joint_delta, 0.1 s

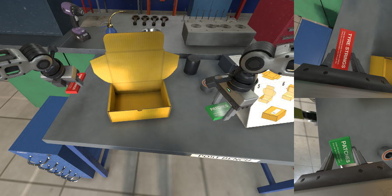R joints 100 59 -115 113 89 -74 -52, 398 -263 112, -1 0 -100, 97 25 -1, 54. L joints 80 58 -95 93 65 -57 44, 550 319 97, 44 1 -90, 1 -100 -1, 47. Torso joints 479. Base. Head 0 49. Camera 118 0 499, 66 0 -76, 0 -100 0

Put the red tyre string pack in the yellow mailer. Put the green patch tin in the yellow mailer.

R495410514423530505543496 L507570495644458461583497 T501 B500500500
